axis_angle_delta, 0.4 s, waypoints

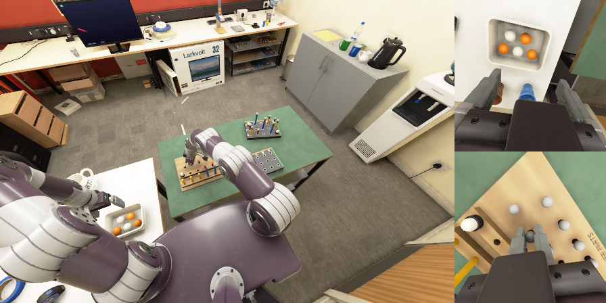R 565 -2 810, 11 19 -98, 87 -50 0, 17. L 361 384 990, 0 0 -100, 0 -100 0, 94. Base. Camera 9 -25 1699, 51 -21 -83, -38 -92 0

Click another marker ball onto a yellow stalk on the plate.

right position: -7.0 1.7 6.5; rotation: -0.01 0.02 1.00 12.0; gripper: 0.0
left position: 0.0 0.0 0.0
base: 0.0 0.0 0.0
